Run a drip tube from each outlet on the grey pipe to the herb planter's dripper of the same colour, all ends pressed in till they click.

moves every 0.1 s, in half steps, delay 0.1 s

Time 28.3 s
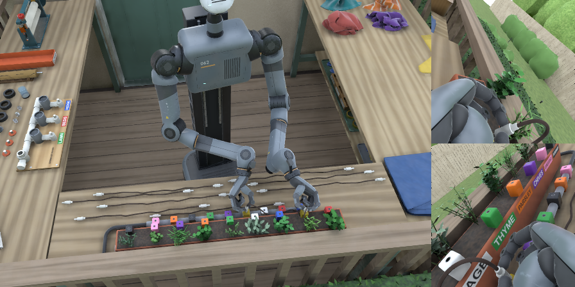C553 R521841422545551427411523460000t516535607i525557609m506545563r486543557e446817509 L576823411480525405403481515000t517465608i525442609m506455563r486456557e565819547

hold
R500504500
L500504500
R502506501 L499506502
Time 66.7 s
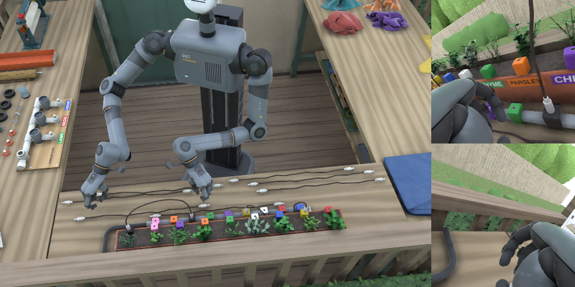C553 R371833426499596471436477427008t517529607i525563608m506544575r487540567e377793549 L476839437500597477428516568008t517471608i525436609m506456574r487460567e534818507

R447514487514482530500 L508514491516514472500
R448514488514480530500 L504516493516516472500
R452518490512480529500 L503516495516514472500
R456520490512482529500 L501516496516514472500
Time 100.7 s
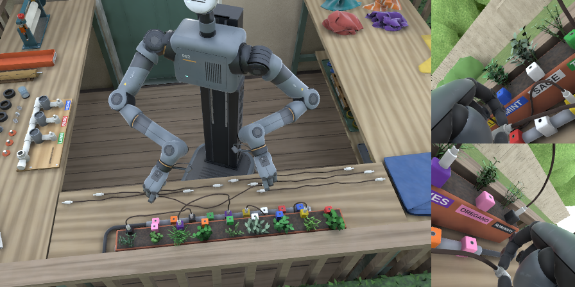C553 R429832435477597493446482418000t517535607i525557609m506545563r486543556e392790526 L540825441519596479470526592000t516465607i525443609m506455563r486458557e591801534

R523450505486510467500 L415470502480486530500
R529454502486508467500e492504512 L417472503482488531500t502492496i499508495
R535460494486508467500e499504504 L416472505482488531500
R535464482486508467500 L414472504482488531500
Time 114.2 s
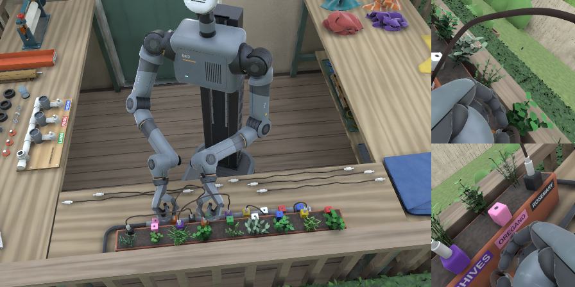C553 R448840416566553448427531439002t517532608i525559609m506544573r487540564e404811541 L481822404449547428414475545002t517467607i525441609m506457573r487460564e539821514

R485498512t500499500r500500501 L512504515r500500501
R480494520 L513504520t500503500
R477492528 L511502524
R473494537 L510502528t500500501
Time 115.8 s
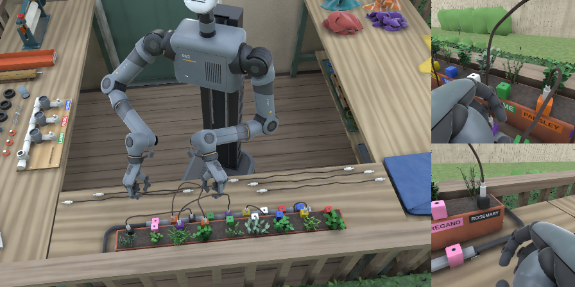C553 R413838441536588469432502426008t517529608i525563609m506544575r487540567e376796557 L487827433471584454420505560008t517471607i526436609m506456574r487460566e547822520

R431502510507486533500 L505516544516512468500
R433500511509486534500 L505518544516512468500
R435502512510488533500 L508518543516512468500e494502506
R434502514510488533500 L510520543516514468500e485508523
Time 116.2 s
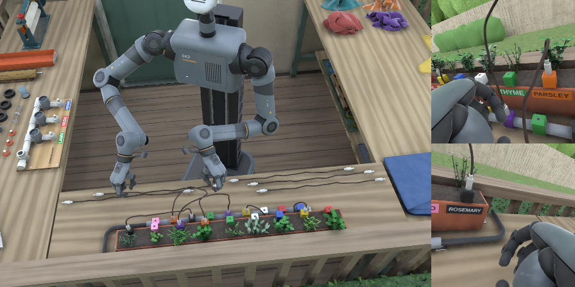C553 R398838443516596477442491419008t517529608i525563609m506544575r487540567e370788558 L488830443488594467429515569008t517471607i526436609m506456574r487460566e548822519

R434502514510486533500 L510522540518514469500e477512535
R433500511507486533500 L511526538518512469500e475512539
R435502512507488533500 L510526533516512468500e485506523
R434506514509488534500 L509528527516514468500e490504515
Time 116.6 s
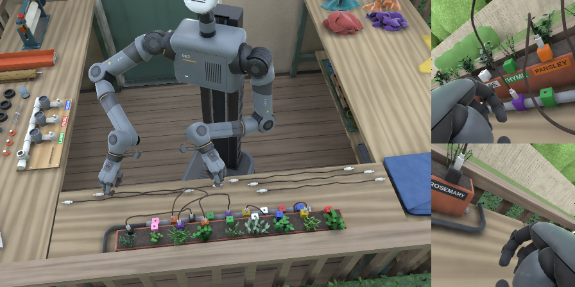C553 R383838446494599484453483413008t517529608i525563609m506544575r487540567e366782560 L491834452508598480440521577008t517471607i526436609m506456574r487460566e544824525

R440508511510486533500 L507530522516512468500e486504515
R446512510510486533500 L505530518516512468500e487502506
R453518510508486532500 L502528516515512469500e494498491
R464526508507486533500 L501528510517512470500e495498482
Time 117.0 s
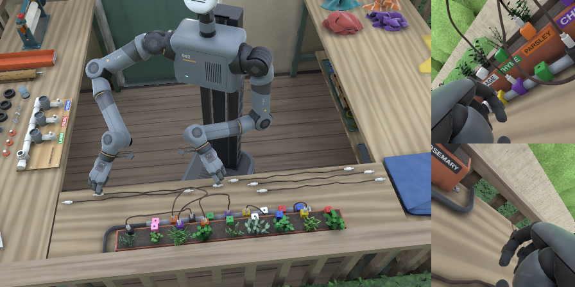C553 R369839449471595489467479408008t517529608i525563609m506544575r487540567e364778561 L493840458531595490454524586008t517471607i526436609m506456574r487460566e542824528

R478530505509486534500 L499526504518514469500e485498486
R491530503510488533500 L497524501516514468500e477500495
R497526501508488529500 L496520499514512471500e477500499
R502516501504492517500 L497512501508506484500e487500498
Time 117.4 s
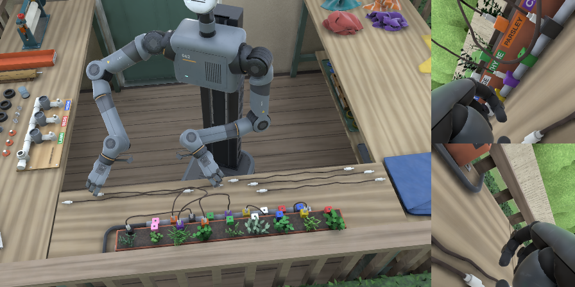C553 R363844450449586491481479404008t517529608i525563609m506544575r487540567e365779560 L494845460552586497469522592008t517471607i526436609m506456574r487460566e539824526

L500504500503502495500e496500499
hold
R501500498500500500500
hold
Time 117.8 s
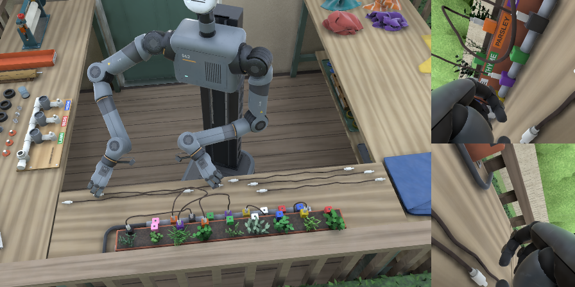C553 R363846451443582491486479403008t517529608i525563609m506544575r487540567e366780559 L494846460558582499473521594008t517471607i526436609m506456574r487460566e537824525

R500504500t500501499i500499499 L500504500t500498500i500502500
R502516501t501504498i500496498m500500499r500500499 L499516502t500499499i500502499
R502528501t500501500i500499500m500500501r500500501 L497528501t501495498i500506498m500500498r500500498
R501532498t501505499i500496499m500500499r500500499 L497532501t500501500i500501500m500500501r500500501
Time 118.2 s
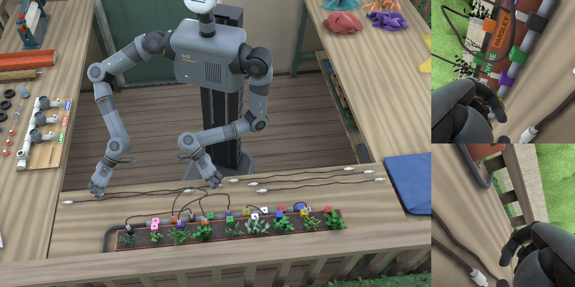C553 R363847450443582491486479403006t517530607i525562608m506544574r487540566e366781559 L494847460558582499473521594007t517470607i525437609m506456574r487460566e537824526

R500532500t501508497i500493497m500500497r500500497 L498532499t501496499i500504499m500500499r500500499
R502528501t500499501i500501501m500500501r500501500 L500530500t499501501i500498501m500500501r500500501
R502522501m500500501r500500501 L500524500
R500516500t499495502m500500502r500500502 L500518500m500500501
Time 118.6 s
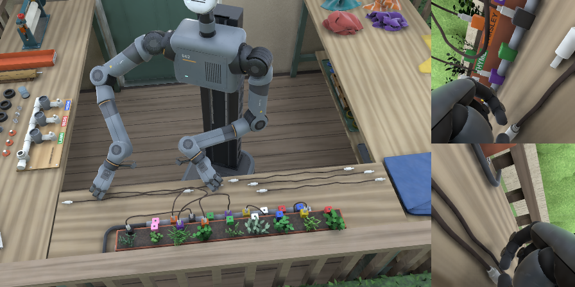C553 R363853450443582491486480403000t518536605i525557607m506544573r487540565e368784558 L493854460558582499473521594002t518467606i525441608m506456574r487460566e537824527

R500514500 L500514500i500499501
hold
hold
Lt501500501
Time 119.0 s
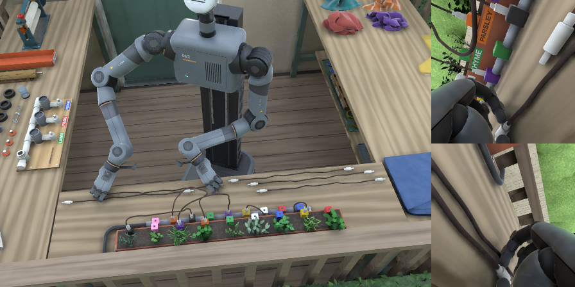C553 R363855450443582491486479403005t517532607i525562609m506544575r487540567e369786558 L493856460558582499473521594005t517469607i525438609m506456575r487460567e537824527

hold
Rt500504501i500496500 Lt501497501i500504500
R498504499t500505501i499495500 L503504499t500496500i499505500
R496504499i499495499 L506504499t500496500i499505500
Rt500500499i500499499 Lt500501500i500501500
R497504501t501504497i500495497m500500498r500500499 Lt501497498i500504497m500500499r500500499
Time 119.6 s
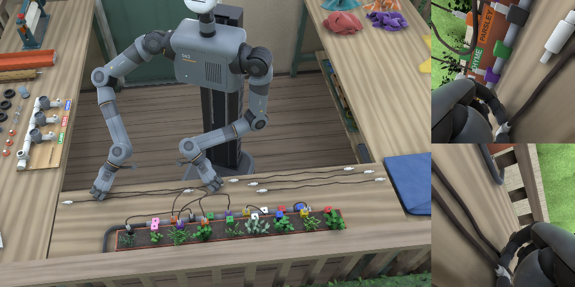C553 R363855450443582491486479403000t517534608i525559609m506544575r487540567e369786558 L494856460557582499473521594000t517466608i525442609m506456575r487460567e537824527

Rt502509495i500491495m500500497r500500497 Lt502492496i500508495m500500497r500500497
Ri499491495 Lt502488494i499510493
R500502500t501505498i500495497m500500497r500500497 Lt502491496i500508495m500500497r500500497
R500500500t501503499i500496498m500500497r500500497 Lt501494498i499506497m500500497r500500497
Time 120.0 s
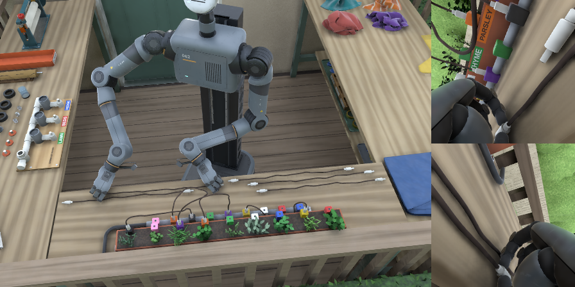C553 R362855450443582491486479403000t517535607i525558609m506544572r487540564e369786558 L494856460558582499473521594000t517465607i525442608m506456572r487460564e537824528

R500498500m500500497r500500497 L500498500t502496499i500505498m500500497r500500497
R500494500m500500497r500500497 L500494500m500500497r500500497
R500492500t501505499i500495498m500500497r500500497 L502492501m500500497r500500497
R500490500 L502492501m500500497
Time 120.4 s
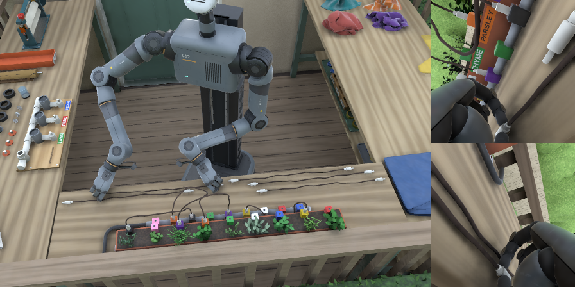C553 R362854450443582491486479403000t517535607i525558609m506544568r487540560e368785558 L494855460558582499473521594000t517466607i525442609m506456568r487460560e537824527

R500490500t501505498m500500497r500501498 L500490500m500500497r500499498
R498490499 L500490500
R498494499 Lm500499498r500499499
Rm500501498r500501499
